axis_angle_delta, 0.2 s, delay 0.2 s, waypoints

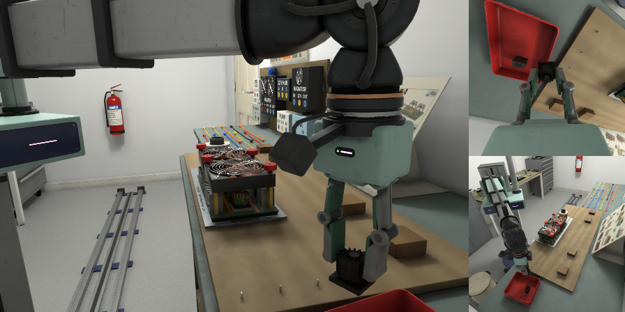R 754 158 101, 0 0 -100, -97 24 0, 32. Base. Camera 829 -141 276, -58 78 -24, 81 59 -3

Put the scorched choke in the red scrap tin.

position: 3.3 -6.3 0.5; rotation: -0.02 0.00 -1.00 19.1; gripper: 2.1
base: 0.0 -0.1 0.0
